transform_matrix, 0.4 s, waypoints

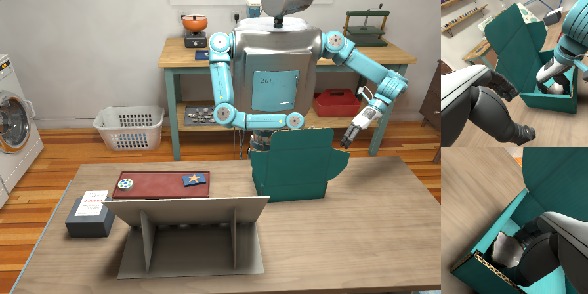R 494 55 802, -1 0 -100, 100 6 -1, 40, tips 15 18 125, 21 74 126, 4 73 125. L 481 208 965, -6 -24 -97, -74 67 -12, 60, tips 15 -9 125, 21 -84 125, 4 -84 125. Base. Camera 1404 -299 1592, -82 4 -57, 5 100 0
right matrix: -0.064 0.998 -0.006 0.494 0.998 0.064 0.000 0.055 0.001 -0.006 -1.000 0.802; gripper: 0.040; thumb: 0.015 0.018 0.125; index: 0.021 0.074 0.126; middle: 0.004 0.073 0.125
left matrix: -0.675 -0.735 -0.061 0.481 -0.704 0.667 -0.244 0.208 0.220 -0.122 -0.968 0.965; gripper: 0.060; thumb: 0.015 -0.009 0.125; index: 0.021 -0.084 0.125; middle: 0.004 -0.084 0.125
base: 0.000 0.000 0.000

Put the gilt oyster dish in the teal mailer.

right matrix: -0.064 0.998 -0.004 0.494 0.998 0.064 0.002 0.055 0.003 -0.004 -1.000 0.799; gripper: 0.039; index: 0.020 0.074 0.126
left thumb: 0.015 -0.010 0.124
